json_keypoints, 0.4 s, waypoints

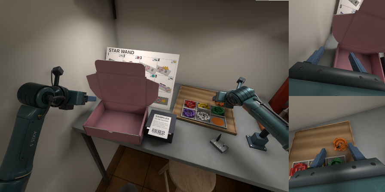R 602 -481 882, 67 -29 -68, -41 -91 -1, 71. L 571 201 983, 74 -21 -64, -28 -96 0, 80. Base. Head -6 38. Camera 115 -9 1328, 78 -8 -62, -11 -99 0
{"right": {"points": [521.7, -445.6, 963.7, 620.4, -439.1, 881.9, 583.1, -522.6, 881.3]}, "left": {"points": [482.2, 226.3, 1060.4, 556.8, 153.1, 983.2, 584.6, 248.8, 983.7]}, "base": [0.0, 0.0, 0.000], "head": [-0.106, 0.663]}

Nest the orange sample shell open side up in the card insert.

{"right": {"points": [549.2, -466.1, 962.9, 645.0, -460.1, 877.5, 606.0, -542.9, 877.0]}, "left": {"points": [481.8, 226.4, 1060.9, 556.3, 153.1, 983.8, 584.2, 248.8, 984.2]}, "base": [-0.5, -0.3, 0.000], "head": [-0.103, 0.662]}
